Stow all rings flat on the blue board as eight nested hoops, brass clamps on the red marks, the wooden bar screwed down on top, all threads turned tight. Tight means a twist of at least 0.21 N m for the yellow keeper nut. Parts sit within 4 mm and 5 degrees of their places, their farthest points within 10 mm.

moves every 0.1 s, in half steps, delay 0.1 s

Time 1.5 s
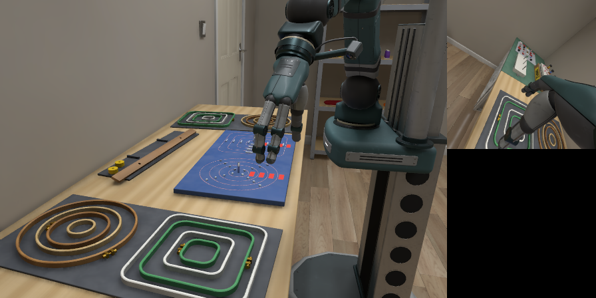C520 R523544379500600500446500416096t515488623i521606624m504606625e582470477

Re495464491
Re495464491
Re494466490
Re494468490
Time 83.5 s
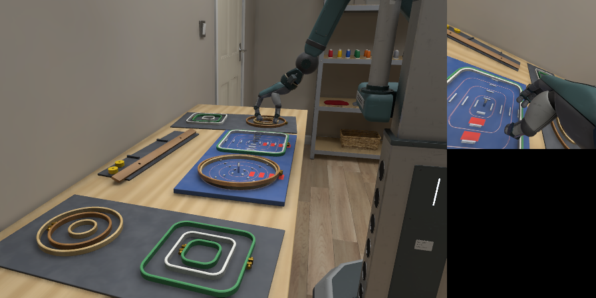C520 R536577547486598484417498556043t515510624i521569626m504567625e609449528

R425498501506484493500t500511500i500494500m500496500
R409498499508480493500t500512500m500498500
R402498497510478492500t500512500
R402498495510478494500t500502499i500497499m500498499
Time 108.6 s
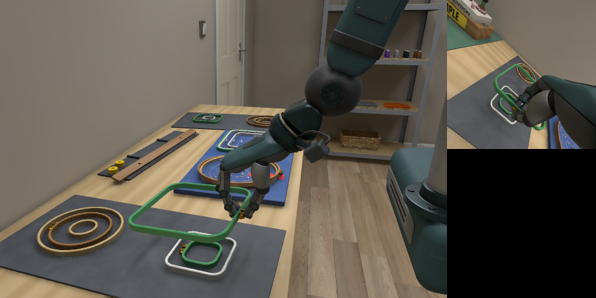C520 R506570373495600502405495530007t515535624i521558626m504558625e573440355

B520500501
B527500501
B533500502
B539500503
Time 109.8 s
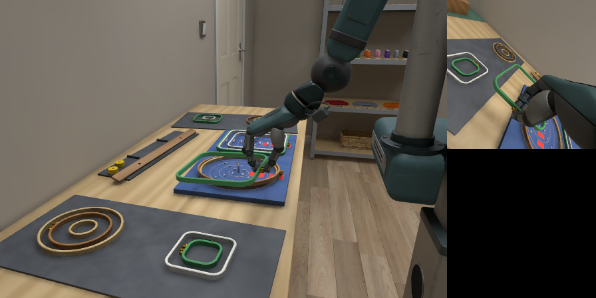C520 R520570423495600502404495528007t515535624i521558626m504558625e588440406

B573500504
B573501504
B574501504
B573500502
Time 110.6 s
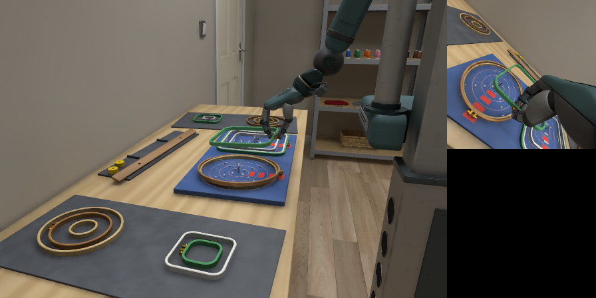C520 R535570477495600502404495527007t515535624i521558626m504558625e604440465

B560500503
B557500503
B552500503
B546500503
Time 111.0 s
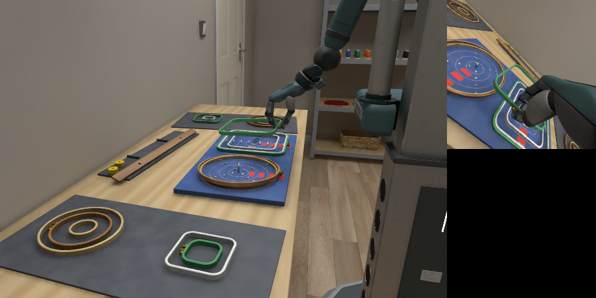C520 R542570506495600502404495526007t515535624i521558626m504558625e611440491

B540500502
B534500501
B528500501
B521500501
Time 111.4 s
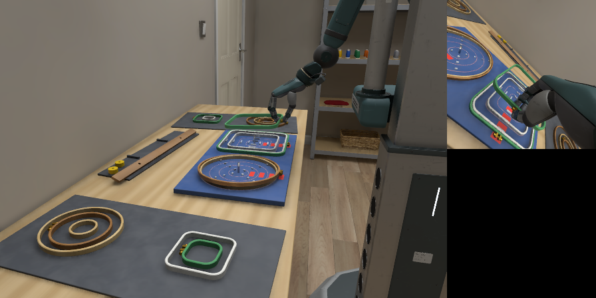C520 R547570522495600502403495525007t515535624i521558626m504558625e615440508

B514500501
B508500500
hold
hold
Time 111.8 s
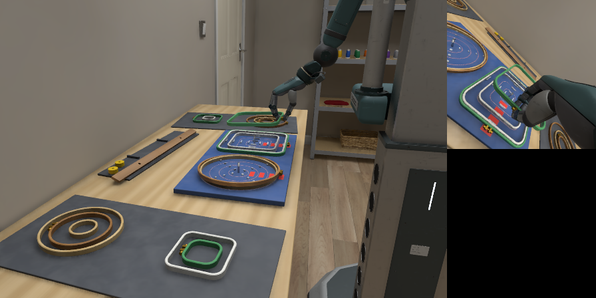C520 R548570529495600502403495525007t515535624i521558626m504558625e616440515

hold
B500500500
hold
hold
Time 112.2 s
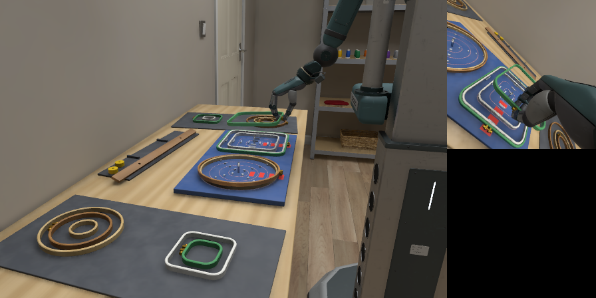C520 R548570529495600502403495525007t515535624i521558626m504558625e616440515

R499510496500498500500t501515495i499488496m500495498
R495526491501496502500
R490544487501494502500
R490556485502494499500
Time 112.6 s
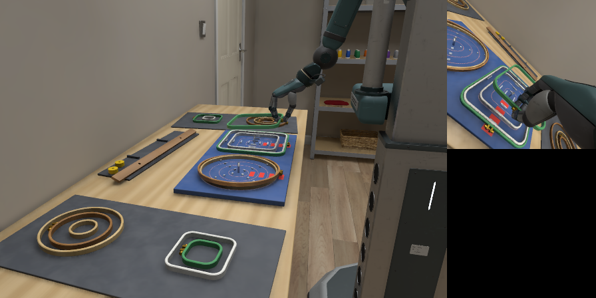C520 R548573528495600502403494524007t515536624i521558626m504558626e613441515

R493554488
R497544493500498500500
R500536496499498498500
R503530497499500496500
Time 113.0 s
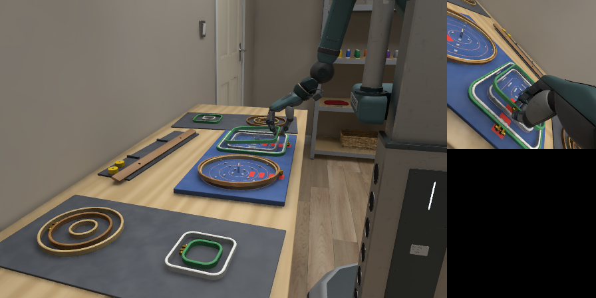C520 R546583526495600502402495521007t515536624i521558626m504558626e602448517

R504522499499500496500
R502514499t501511496i499491496m500496498
R502508499499500498500t500504499i500497499m500499500
Rt500499500i500501500m500501500
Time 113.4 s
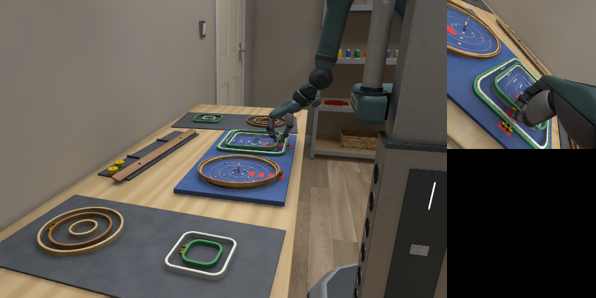C520 R547589525498600502402497520007t515535624i521558626m504558625e598452517

Rt500497500i500504500m500504500
Rt500496500i500505500m500506500
Rt500494500i500508500m500507500
Rt501493500i500505500m500504500
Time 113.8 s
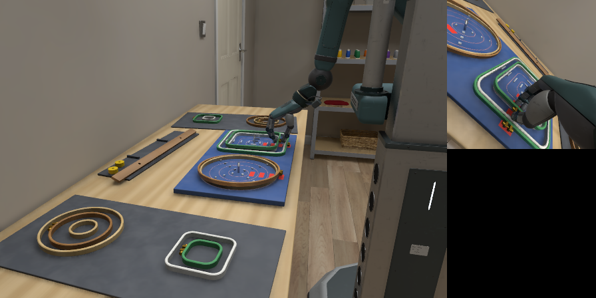C520 R547589525498600501402498520012t514533624i521560626m504560625e598452517

Rt501493501i500502500
Rt501493501i500499500
R502494499t501492501
R504486499
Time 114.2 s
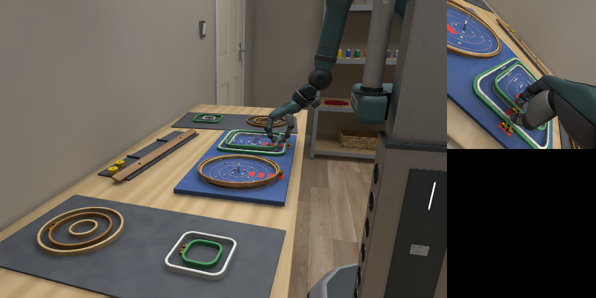C520 R546589525498600501402498520020t515530623i521566626m504565625e598452517

R502482499t500497501
R500484500t499503501
R500490500t499505500
hold
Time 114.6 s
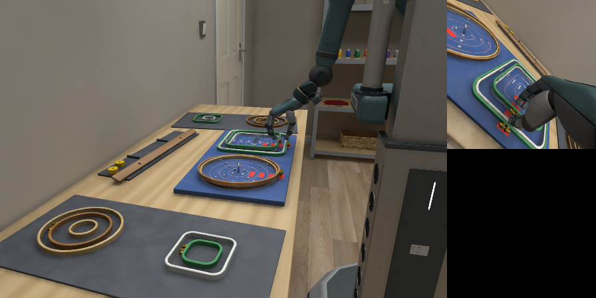C520 R547586525498600501402498520025t516525625i521565626m504565625e601449517

hold
hold
Rt500489500i500512500m500512500
Rt500477500i500524500m500523500
Rt500467500i500533499m500531500
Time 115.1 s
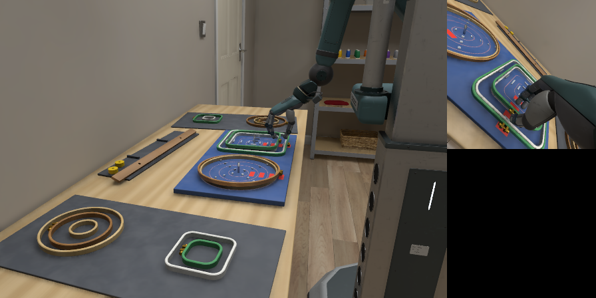C520 R547586525498600501402498520026t515526625i521568626m504568626e601449517

Rt500466496i500535494m501536496
Rt500468491i500534487m501534489
Rt501470485i500525486m500532483
Rt499477485i500517488
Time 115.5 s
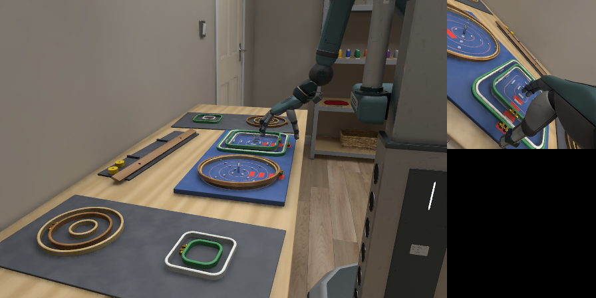C520 R547586525498600501402498520096t515486622i521610621m504610622e601449517

Rt498488490i500511491
Rt500496495i500506495m500503497
R494500502t501498497
R482500505
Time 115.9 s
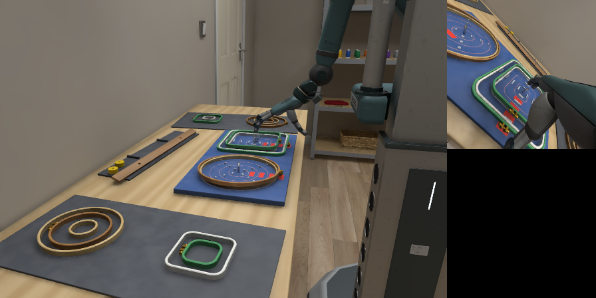C520 R547586525498600501402498520096t514465608i521628608m504630609e601449517

R463500510
R438502518499502498500
R423502521
R424502521498502501500
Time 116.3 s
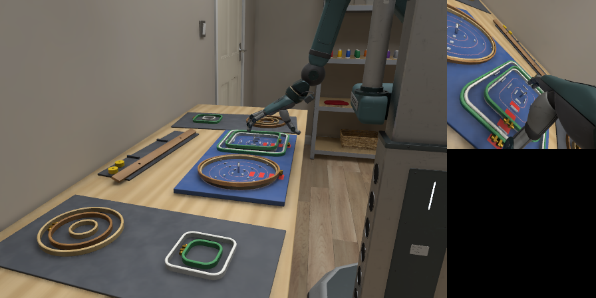C520 R539586527499600501402499521096t515463606i521629607m504630608e599451517

R440506517
R464520512500502500500
R483530506
R494530502
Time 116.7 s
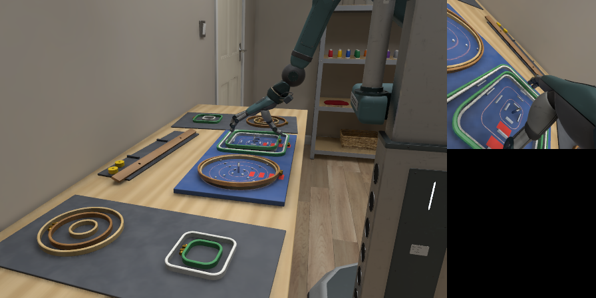C520 R526588530500600500402500522096t515463606i521629607m504630608e593457519

R500526500
R502522499
R500520500501500502500t500501501
hold
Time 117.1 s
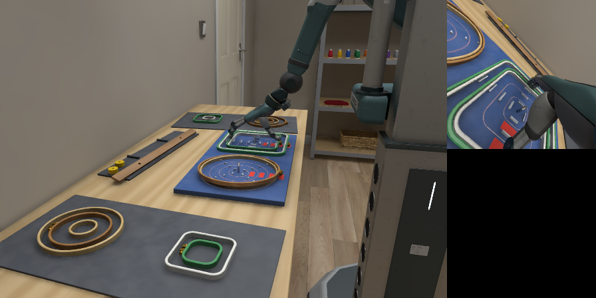C520 R525594531500600500403500522096t515463606i521629607m504631608e589461520

R502506499
Rm500499501
hold
Rt500501501
Rt500501502m500499502
R502502499
R502492499i500500501
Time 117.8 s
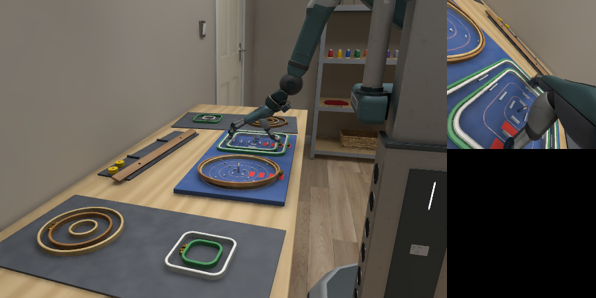C520 R525594531499600500403499522096t515463605i521630607m504631607e589461520

R500478500t500501501
R500456500
R500440500t500507506i500489509m500488509
R502436499t500513510i500486511m500487510
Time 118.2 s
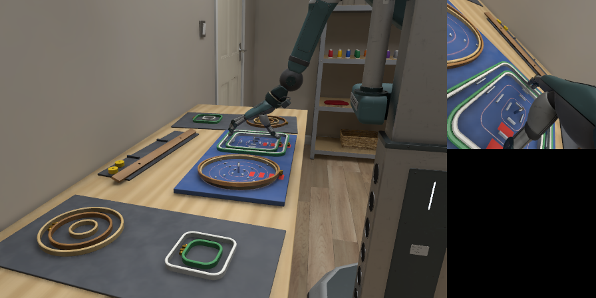C520 R525589531499600500403499522096t515464607i521630607m504630609e592458519

R502444499i500486510m500487509
R500460500t500509505i500486509m500487508
R500476500t500505502i500487507m500488506
Rt500503502i500485506m500488505
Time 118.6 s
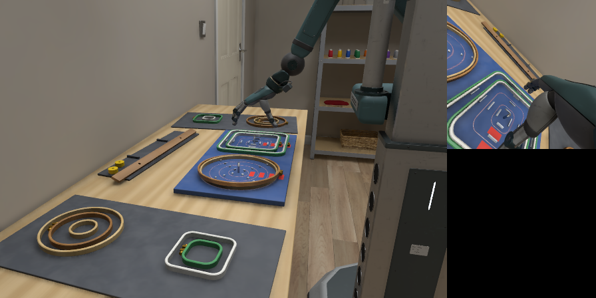C520 R525578531499600500403499522096t515477617i521614620m504614621e600450517

Rt500503502i500486503m500489502
Rt500505503m500490501
Rt500508504i500489500m500488500
Rt500511505i500490500m500488500
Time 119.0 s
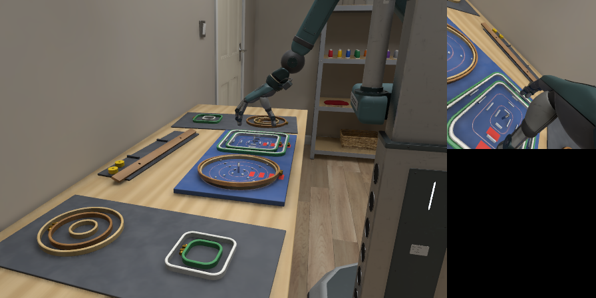C520 R525577531499600500403499522096t515482620i521596626m504599625e600450517

Rt500511503i500490500m500488500
Rt500511502i500490500m500488500
Rt500513501i500490500m500488500
R497500499i500489500m500488500
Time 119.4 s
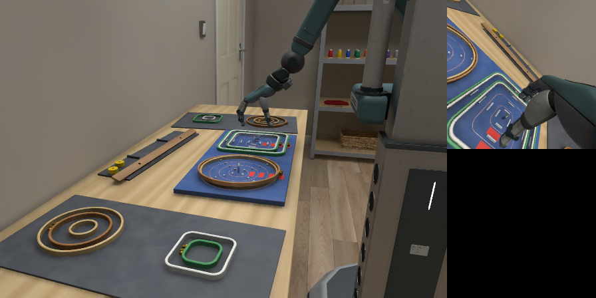C520 R525577531499600500403499522075t515494625i521584626m504584625e600450517

R488500496t500507499i500488500m500488500
R472500494500498500500t500507499i500487500m500488500
R448498488499494498500t500509500i500488500m500488500
R427498483499492498500t500511500m500494500
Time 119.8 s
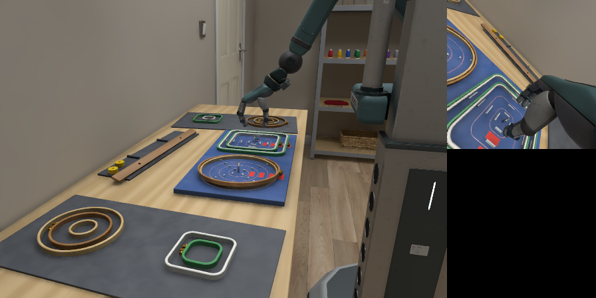C520 R523577530499600500402499522051t515505625i521571626m504571626e599451517

R414498478499492498500t500512500m500496500
R406498472499492498500t500512500
R404498468500492500500t500513500
R405498466500492500500t500513500
